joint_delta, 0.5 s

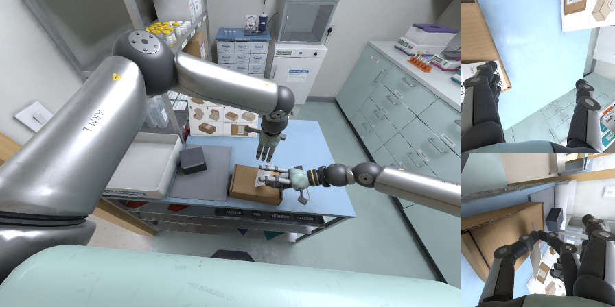R joints 71 70 -104 115 -20 25 47, 431 -128 982, 5 87 -50, 4 50 87, 0, tips 0 -6 143, 23 78 145, 0 4 146, -23 86 142. L joints 107 -5 -114 86 -59 -8 -15, 592 -123 1049, 43 -12 -89, 85 -27 45, 126, tips 0 76 145, 23 -74 147, 0 -74 147, -23 -75 146. Torso joints 827. Base. Head 5 52. Camera 131 4 1547, 62 5 -79, 8 -100 0

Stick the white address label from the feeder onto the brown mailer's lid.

R490473492458484537476501t500509496i500499501m500479489r500500500 L481487492502505478513500t500499500i500499499m500500499r500500500 B500500500 E499500
